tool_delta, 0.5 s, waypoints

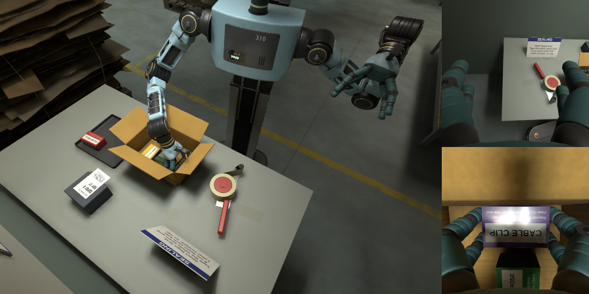R -138 876 564, 32 93 -19, -52 1 -86, 73, tips 19 -44 131, 19 45 131, -19 45 131, -19 -45 132. L 388 406 479, -51 53 -68, -82 -6 56, 112, tips 19 66 131, 19 -66 131, -19 -66 131, -19 66 131. Base. Camera 914, 3 79 61, 100 -4 0

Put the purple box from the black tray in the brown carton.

R500500500500500500518t500490500i500509500m500509500r500490500 L500501500 B500501500
